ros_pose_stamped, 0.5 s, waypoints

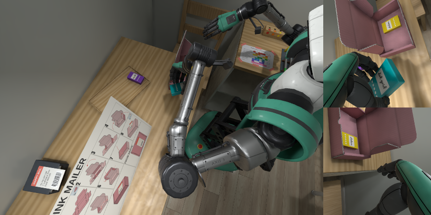R 460 -207 969, 42 -15 -89, 39 92 3, 96, tips 15 -13 123, 21 105 124, 4 107 125, -13 107 121, -28 104 103. L 377 203 1025, -12 37 -92, -67 66 35, 53, tips 16 -12 124, 21 -80 126, 4 -80 125, -13 -71 121, -28 -75 110. Base. Camera 238 504 1570, 23 -29 -93, -75 -66 2
right_pose: {position: {x: 0.4600, y: -0.2066, z: 0.9693}, orientation: {x: 0.195, y: 0.954, z: -0.033, w: 0.227}}
right_gripper: {position: 0.0960}
right_thumb: {thumb_x: 0.0152, thumb_y: -0.0126, thumb_z: 0.1229}
right_index: {index_x: 0.0212, index_y: 0.1053, index_z: 0.1244}
right_middle: {middle_x: 0.0041, middle_y: 0.1066, middle_z: 0.1254}
right_ring: {ring_x: -0.0126, ring_y: 0.1067, ring_z: 0.1211}
right_little: {little_x: -0.0279, little_y: 0.1036, little_z: 0.1026}
left_pose: {position: {x: 0.3767, y: 0.2028, z: 1.0253}, orientation: {x: -0.364, y: 0.910, z: 0.198, w: 0.014}}
left_gripper: {position: 0.0528}
left_thumb: {thumb_x: 0.0158, thumb_y: -0.0118, thumb_z: 0.1243}
left_index: {index_x: 0.0209, index_y: -0.0796, index_z: 0.1256}
left_middle: {middle_x: 0.0037, middle_y: -0.0797, middle_z: 0.1254}
left_ring: {ring_x: -0.0126, ring_y: -0.0712, ring_z: 0.1210}
left_little: {little_x: -0.0278, little_y: -0.0751, little_z: 0.1096}
base: {forward: 0.0000, left: 0.0000, turn_left: 0.000}

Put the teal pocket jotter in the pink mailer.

right_pose: {position: {x: 0.4602, y: -0.2067, z: 0.9691}, orientation: {x: 0.195, y: 0.954, z: -0.032, w: 0.227}}
right_thumb: {thumb_x: 0.0157, thumb_y: -0.0123, thumb_z: 0.1227}
right_index: {index_x: 0.0215, index_y: 0.1047, index_z: 0.1246}
right_middle: {middle_x: 0.0041, middle_y: 0.1068, middle_z: 0.1254}
right_ring: {ring_x: -0.0126, ring_y: 0.1068, ring_z: 0.1211}
right_little: {little_x: -0.0281, little_y: 0.1049, little_z: 0.1023}
left_pose: {position: {x: 0.3616, y: 0.1033, z: 0.9750}, orientation: {x: -0.221, y: 0.957, z: 0.173, w: 0.080}}
left_gripper: {position: 0.0384}
left_thumb: {thumb_x: 0.0169, thumb_y: -0.0306, thumb_z: 0.1215}
left_index: {index_x: 0.0206, index_y: -0.0684, index_z: 0.1241}
left_middle: {middle_x: 0.0038, middle_y: -0.0728, middle_z: 0.1242}
left_ring: {ring_x: -0.0127, ring_y: -0.0720, ring_z: 0.1210}
left_little: {little_x: -0.0277, little_y: -0.0750, little_z: 0.1096}
base: {forward: 0.0001, left: 0.0000, turn_left: 0.000}
